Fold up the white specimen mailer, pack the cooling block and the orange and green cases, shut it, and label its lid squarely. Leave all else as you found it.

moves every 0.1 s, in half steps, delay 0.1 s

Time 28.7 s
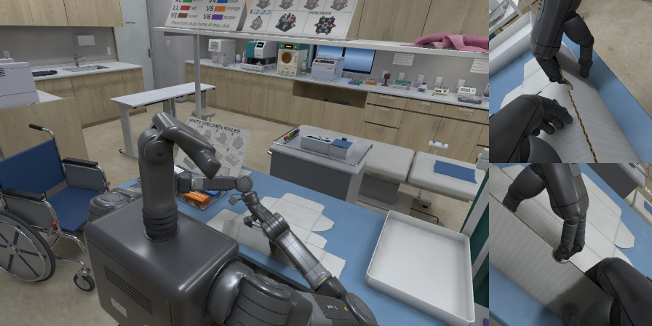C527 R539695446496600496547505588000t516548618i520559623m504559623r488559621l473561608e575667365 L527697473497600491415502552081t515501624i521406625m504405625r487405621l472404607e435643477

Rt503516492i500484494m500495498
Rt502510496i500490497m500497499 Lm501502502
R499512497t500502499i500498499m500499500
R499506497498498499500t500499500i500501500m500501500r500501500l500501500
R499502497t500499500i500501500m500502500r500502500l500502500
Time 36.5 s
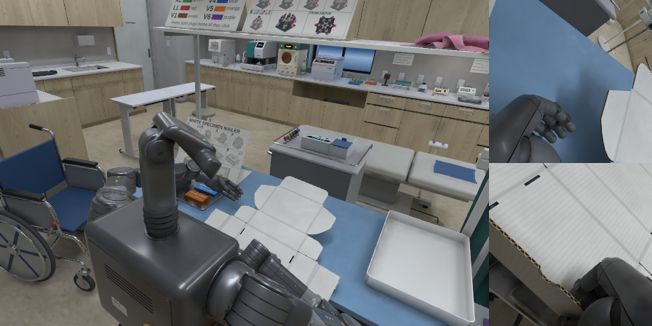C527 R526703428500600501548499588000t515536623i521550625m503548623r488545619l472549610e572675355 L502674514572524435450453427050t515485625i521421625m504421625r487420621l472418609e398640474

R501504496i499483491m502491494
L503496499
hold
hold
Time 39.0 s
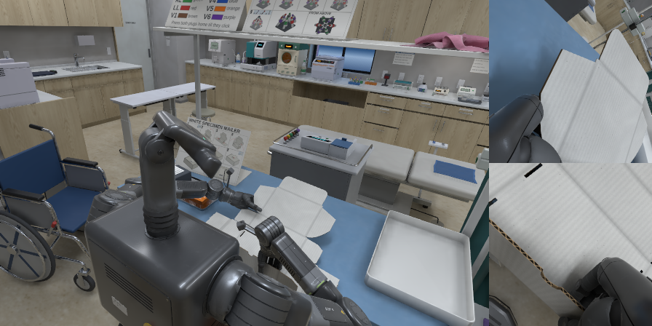C527 R526700428478592467544539581000t514536623i520550624m504548623r488546620l472549610e573669364 L530680495575513435445457429046t515483624i521421625m504423625r487423622l472420609e411650474

R514484514479502515500e518456531 L501486498509500495500t501492499i500504500r500505500l500505500
R524484531487500510500t503532484i499482491r501498499e516454530 L508482507509500493500t502480496i500511499m500504499
R532490543e509464527 L517482517509500493500t502471491i500517497m500507498
R536496551e500476528 L522484520509502495500t501480494m500505499
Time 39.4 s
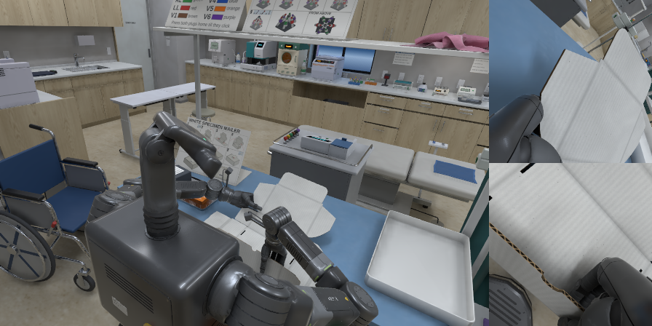C527 R528697430471585456540552575000t514536623i520549624m505547624r488546620l472549610e577661369 L530678495575513435443463427035t516474623i521422625m504426625r488427622l472424609e410651474

R536498551 L525482523507502494500t499517504i500500501m500498502r500498500l500498500
R536498551 L525484523507500494500m500495502
R535498548 L523484524507500494500i500496501e533498503
R533500548 L523484524506500496500m500499500
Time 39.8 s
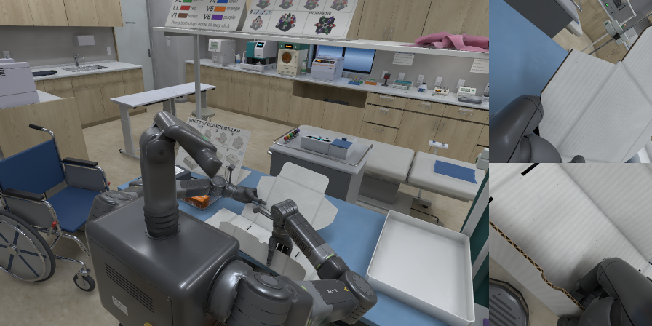C527 R535697440470584455540554574000t515536623i521549624m505547623r489545620l472549610e576658374 L534675500575513436441469425033t516474624i521425626m504427625r487426622l472423609e416652474

R522508532 L516488513
R509516514 L509494504503500499500i501503500
R501514503
R499512497t503533483i499485492m500496497 L501496496i500504500
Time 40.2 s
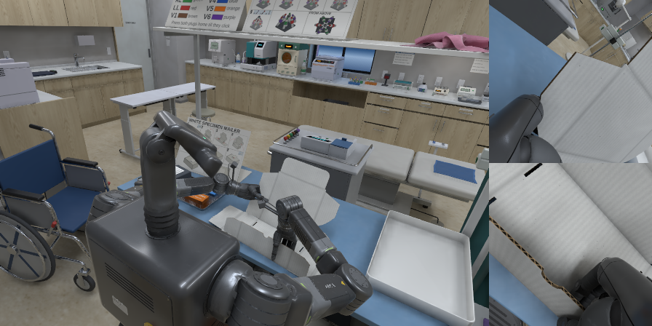C527 R539698446470585456540553575000t515535624i521548624m505546623r489544619l472549610e575656377 L537673504576513436441472424041t515481625i521423626m504425626r487425622l472423609e420652474

Li500504499
hold
hold
Li500504499
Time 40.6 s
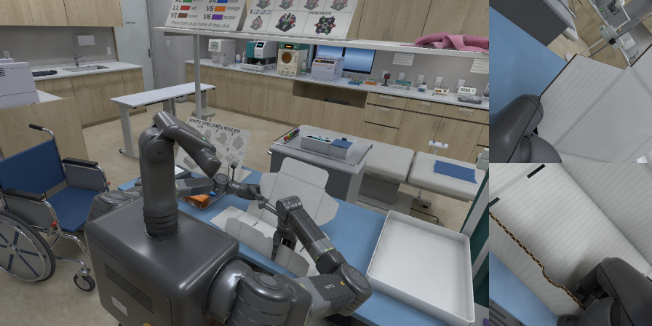C527 R539698447470585456540553575000t515535623i519548624m504546623r489544619l472549610e575656377 L537673504576513436441472424041t515481625i521424626m504425626r487425622l472423609e420652474

L495490491506502496500
L487482484514504491500
L478478474521504485500
L474484468523502481500
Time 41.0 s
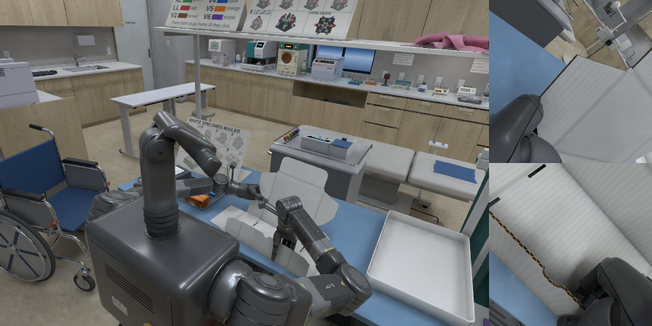C527 R539698447471585456540553575000t515535623i519548624m504545623r489544619l472549610e575656377 L536672502575514436439479424040t515481625i521425625m504426626r487425622l472423609e417654473

L469492464523502481500
L468496461522500483500i500504500
R500510496503500499500 L469498460519500486500
R498510495513500490500 L470502458516502487500
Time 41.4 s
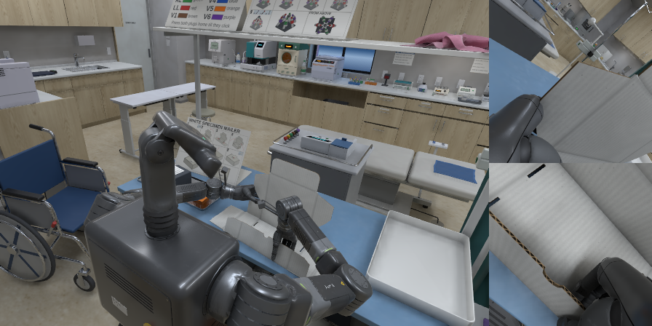C527 R539698447470585456540553575000t515535623i519548624m504545623r489544619l472549610e575656377 L530671497577514437437495422040t515481625i521426625m504425626r487425622l472423609e411659470

R497508492524500484500 L472508461514502491500e468540468
R497506492530500480500 L476512463512502492500i500501500e473536472
R499506493532500480500t503534482i500487493 L480514468e477526478
R499508493530500480500 L485514473503502499500i499500500l500501500e481514484
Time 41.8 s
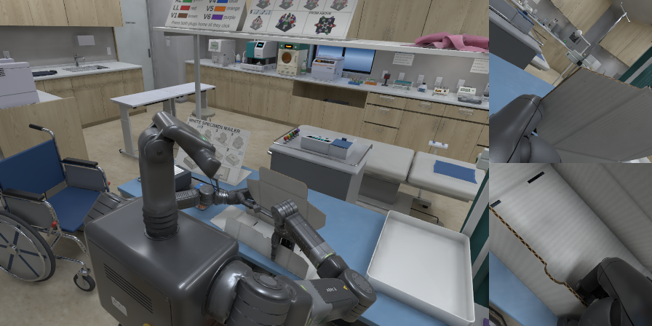C527 R539698446479593468544538581000t515535623i519548624m504546622r489544619l472549610e577657373 L525671490578514439437508422039t515481625i521428625m504425626r488424622l472422609e404666464

R500510494530500480500t505534483i499484492 L488514476i500498500r500502500l500502500e482510486
R500510496530500480500 L488516480500500500500r500503500l500503500e484508487
R500512496530500480500 L488518482i500498500
R499514497530500480500 L488518482500500500500l500504500
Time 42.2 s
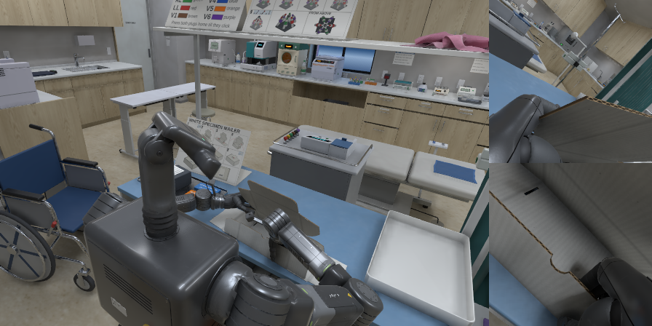C527 R539697446492599488548515587000t515536623i521548624m504546622r489545619l472549610e579659368 L522673486578514439437510423040t515481625i521427625m504426626r488425622l472421609e401669461

R498514495528500479500 L487522480500502500500
R499514497526500483500 L485528479501502498500l500505500
R499514497515500489500 L494516489t500505500i500495500m500495500r500494500l500499501
R502514501500500500500 L514490512497500501500t500506500l499498501
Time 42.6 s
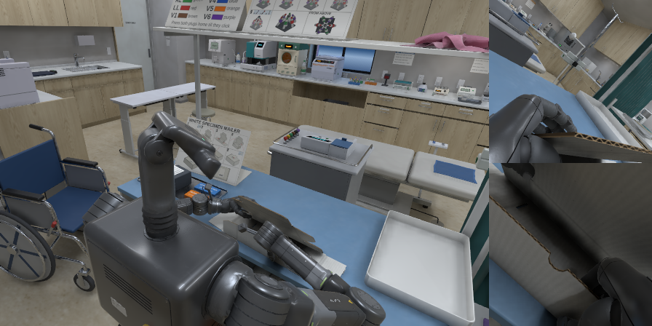C527 R538697446505600507548491587000t516536623i522549624m504547623r489545620l472549610e579662364 L519677482578514439437513423040t515481625i521426625m504426626r488426622l473422609e398671458

R505516504486500509500e503492510 L533472535494500504500t500506500
R506516507479500515500 L542470547491500507500t500502500l499499500
R508514507474500517500 L542478551490500509500
R506514507471500519500 L544482552487498510500t500499500l500499500
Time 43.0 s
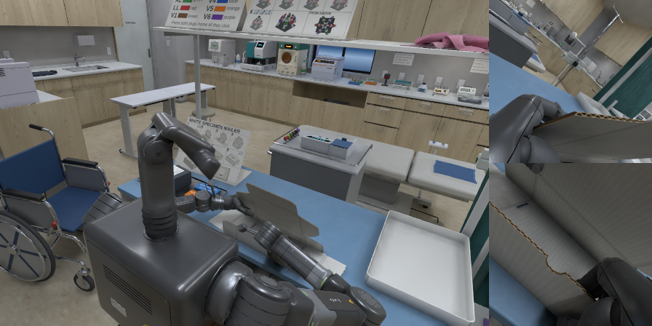C527 R538697446502600503548497587000t516536623i522549624m504547623r489545620l472549610e579661365 L523673487577514438437510423051t515487625i521421625m504421626r488421622l473420610e402669461

R507514505473500519500 L546486553484498513500
R505514504479500515500 L547490555481498516500e556452537
R502514501485500511500 L545500559480500518500
R500512500 L541510566479500520500
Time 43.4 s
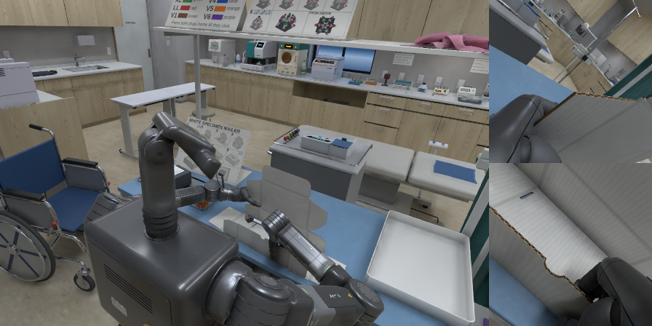C527 R539697446490599487548516586000t516536623i522549624m504547623r489545620l472549610e579659368 L531671497576513437437497423050t515486625i521421625m504421626r488420622l473419610e412662468

L526522569482500519500
L503524572487498516500
L477522568495500513500
L455514564504500512500
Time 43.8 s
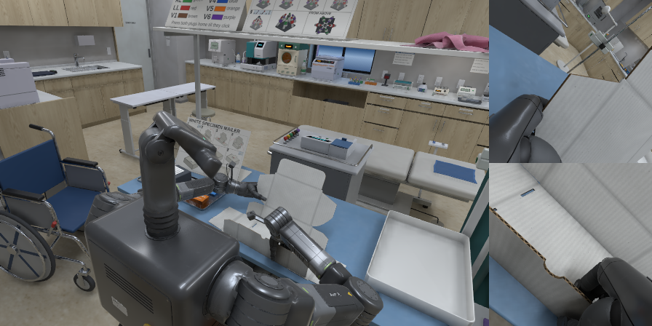C527 R539697446488598483547520586000t516536623i522549624m504547623r489545620l472549610e578658369 L535675511575514435438479424050t515486625i521421625m504421626r488420622l473419610e427655473

L442506559510502513500
L437500556516504515500
L439498549521506517500
L453496537526510521500e494456515
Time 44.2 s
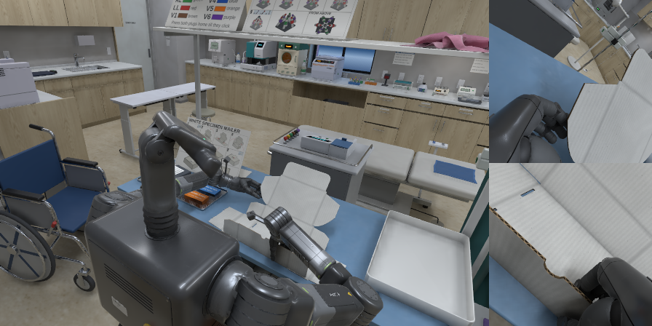C527 R539697446488598483547520586000t516536623i522549624m504547623r489545620l472549610e578658369 L526676521572523435438478424050t515486625i521421625m504421626r488420622l473419610e427651474

L464494526530510523500
L473492519532512523500
L480494512532514522500
L487492506530514521500
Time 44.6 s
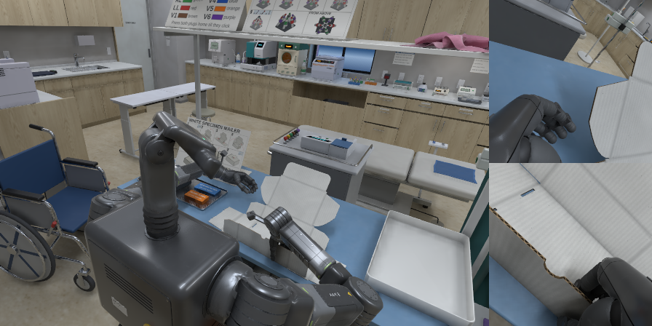C527 R539697446488598483547520586000t516536623i522549624m504547623r489545620l472549610e579658369 L517676528562548437436484425050t515486625i521421625m504421626r488420622l473419610e426642477

L491492501533514520500
L493492497533514520500
L495494496526514515500
hold
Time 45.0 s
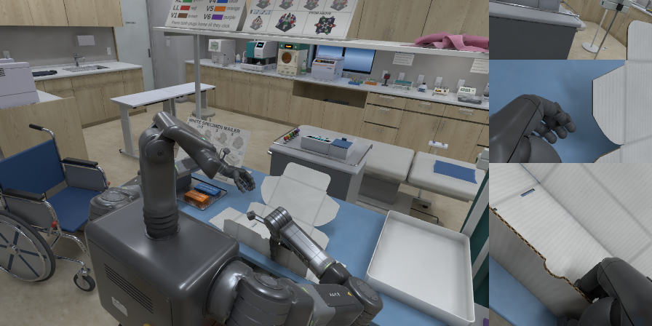C527 R539697446488598483547520586000t516536623i522549624m504547623r489545620l472549610e579658369 L515676528550565443431490428050t515486625i521421625m504421626r488420622l473419610e424639478

L501498498
hold
hold
R498512495503500497500
R497510492507500494500
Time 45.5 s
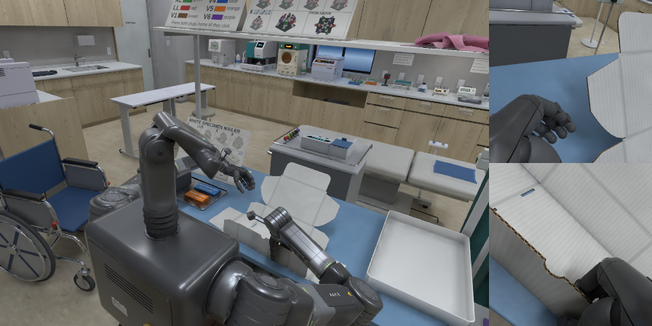C527 R539697446488598483547520586000t516536623i522549624m504547623r489545620l472549610e579658369 L514676528545570445429491430050t515486625i521421625m504421626r488420622l473419610e424638479

R495510491512500492500
R494510489512500492500
R494510489512498492500
R494510489510498491500
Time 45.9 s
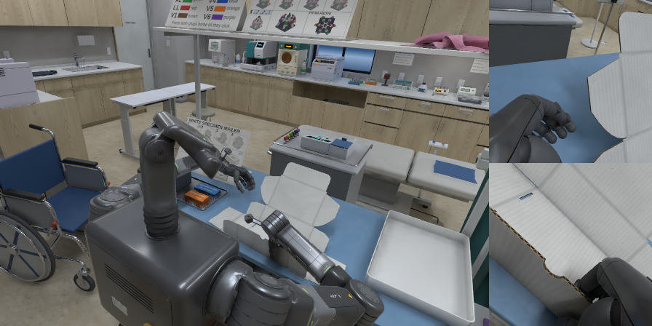C527 R539697446493599491548512587000t516536623i522549625m504547623r489545620l472549610e579659367 L514676528546570445429491430050t515486625i521421625m504421626r488420622l473419610e424638479

L499498497502500501500
R495512491
R497512492500500500500
hold
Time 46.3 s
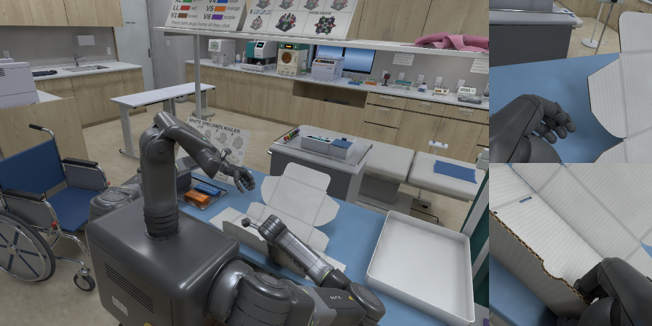C527 R538697445497600496548505587000t516537623i522549625m504547623r489545620l472549610e579660366 L514676528545571446429491430050t515486625i521421625m504421626r488420622l473419610e424638479

hold
hold
L501508496512500509500
L502520494522502515500
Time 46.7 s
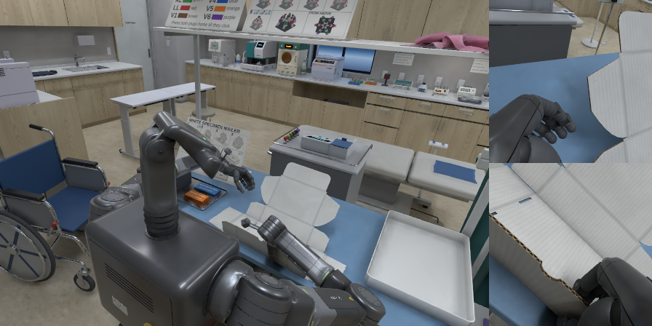C527 R538697445497600497549504587000t516537623i522549625m504548623r489545620l472549610e579660366 L514676528545571446429491430050t515486625i521421625m504421626r488420622l473419610e423637479

L503528493530504521500
L504532491530504521500
L504532491530504521500e492484503
L503534488530504521500
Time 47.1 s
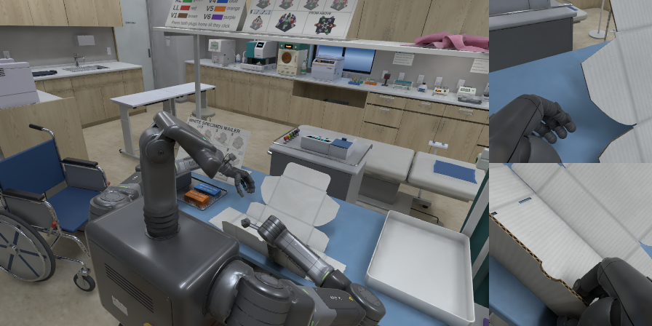C527 R538697445497600497549504587000t516537623i522550625m504548623r489545620l472549610e579660366 L514683528533585460429495430050t515486625i521421625m504421626r488420622l473419610e422635479

L501536486530504521500
L502538479530506521500
L503538467527504517500
L507534451523504513500
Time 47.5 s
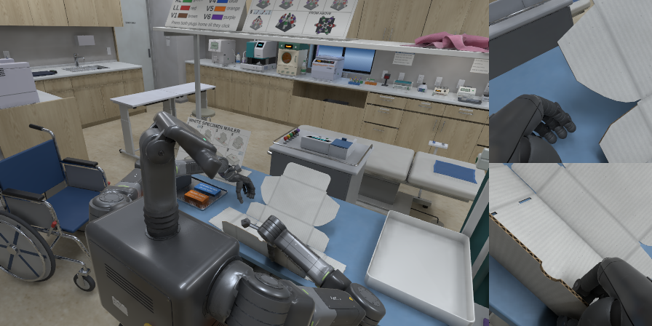C527 R538697445497600497549504587000t516537623i522550625m504548623r489545620l472549610e579660366 L514690526521594474427498431050t515486625i521421625m504421626r488420622l473419610e421633480

L515522435509502504500
L523508427495502496500
L503500428488496491500e470496499
L479496434491492490500
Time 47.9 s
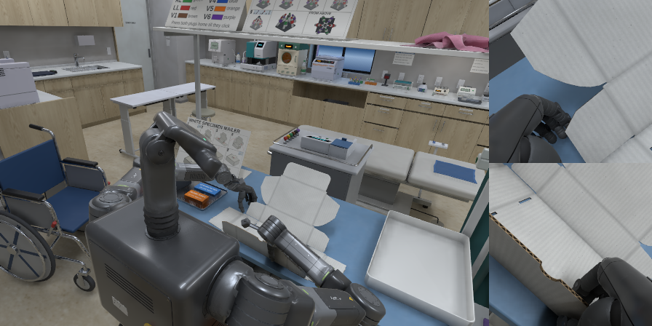C527 R538697445497600497549504587000t516537623i522550625m504548623r489545620l472549610e579660366 L516695516517597482426500433050t515486625i521421625m504421626r488420622l473419610e418633480

L475486434494490489500
R498512495497500501500 L490478429498490488500
L512476427502488490500
L528478429506486491500
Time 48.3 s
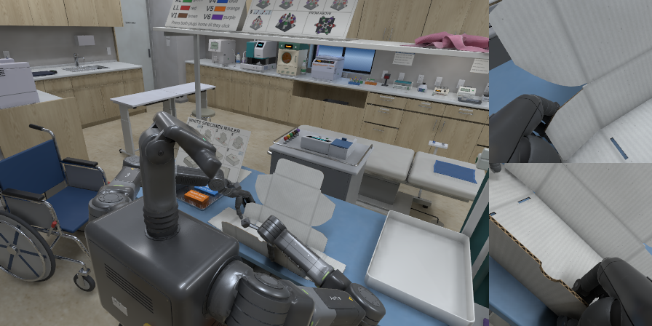C527 R538697445497600496549504587000t516537623i522549625m504548623r489546620l472549610e579660366 L514693503525594479430503428050t515486625i521420625m504421626r488420622l473419610e409632479

L544486433506486491500
L557494439507486492500i502505500
L567506445506484496500i502506500
L572514454506482500500i502508500e581530498
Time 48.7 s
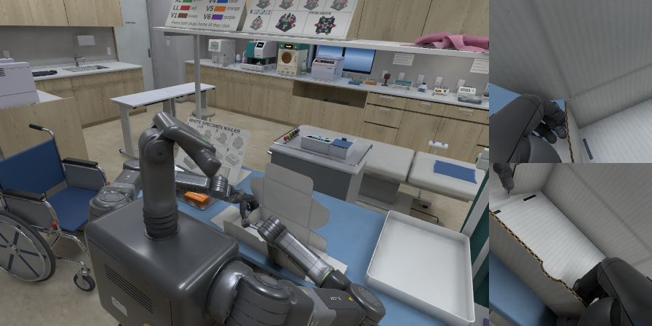C527 R538697445497600496549505587000t516536623i522549625m504547623r489545619l472549610e579660365 L520690493532594487439510421053t515486625i519416625m504421626r488420622l473419610e411636478

L566524475508476507500i502504500e593524494
L556528488510474513500i502501500
Rt502532484i497481490 L534522496507480509500
L513510499i501498501
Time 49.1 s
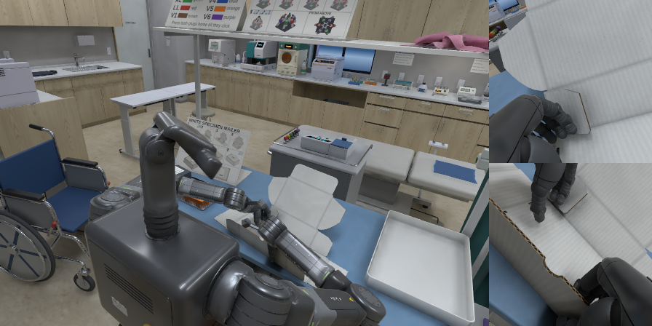C527 R538697445497600496549505587000t516536623i522550625m504547622r489544619l472549610e579660365 L533694487530595496451512414048t515486625i522424625m504421626r488420622l473419610e428641478

hold
L496496500500502500500i499497500
L481482493498512495500
L463464485494522489500
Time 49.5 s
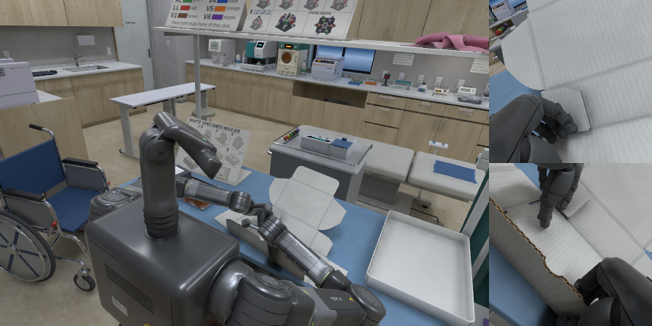C527 R538697445497600496549505587000t516536623i521550625m504547622r489544619l472549610e579660366 L534695487529596498453512412049t515486625i522423626m504421626r488420622l473419610e429642477

L444446480491528484500i499498500
L434438478491526484500
L428432482492518493500e410454503
L426430486491508505500
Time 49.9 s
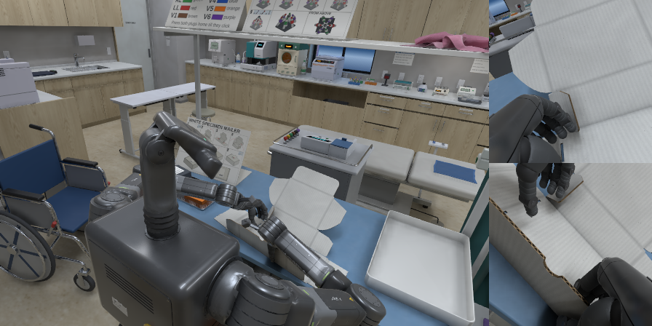C527 R538697445497600496549505587000t516536623i521550625m504547622r489544619l472549610e579660365 L526687483536593490442514420050t515486625i521420625m504421626r488420622l473419610e415638478

L427430494491502518500
L430438498490500526500
L452458500492500520500
L478480500
